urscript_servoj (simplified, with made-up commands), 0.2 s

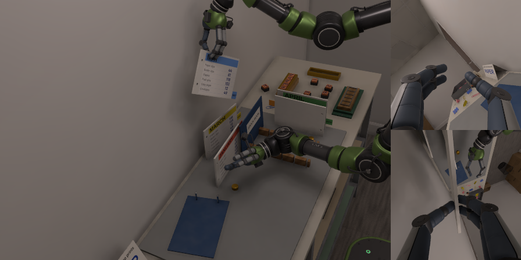R joints -17 63 62 11 -86 -134, 752 95 468, -12 60 -79, -96 15 25, 0, tips 0 -8 145, 12 9 147, -12 9 146. L joints -17 8 73 -83 -66 134, 587 311 210, 23 90 36, 70 10 -71, 33, tips 0 26 145, 12 -25 147, -12 -25 147. Torso joints 738. Base. Camera 97 1275 1243, 42 -65 -63, -88 -47 -10
right: servoj([-0.2990, 1.0988, 1.0750, 0.1904, -1.5027, -2.3407])
right: rq_move(255)
right: set_thumb([0.000, -0.008, 0.145])
right: set_index([0.012, 0.009, 0.147])
right: set_middle([-0.012, 0.009, 0.146])
left: servoj([-0.2888, 0.1342, 1.2743, -1.4508, -1.1492, 2.3369])
left: rq_move(187)
left: set_thumb([0.000, 0.026, 0.145])
left: set_index([0.012, -0.025, 0.147])
left: set_middle([-0.012, -0.025, 0.147])
set_torso([0.738])
set_base([0.000, 0.000, 0.0000])

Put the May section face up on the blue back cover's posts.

right: servoj([-0.2968, 1.1497, 1.0590, 0.4051, -1.4768, -2.2909])
right: set_thumb([0.000, 0.012, 0.134])
right: set_index([0.012, -0.008, 0.139])
right: set_middle([-0.012, -0.007, 0.139])
left: servoj([-0.3604, 0.1699, 1.2236, -1.4835, -1.2012, 2.2560])
left: rq_move(186)
left: set_thumb([0.000, 0.026, 0.146])
set_base([0.000, 0.000, -0.0002])
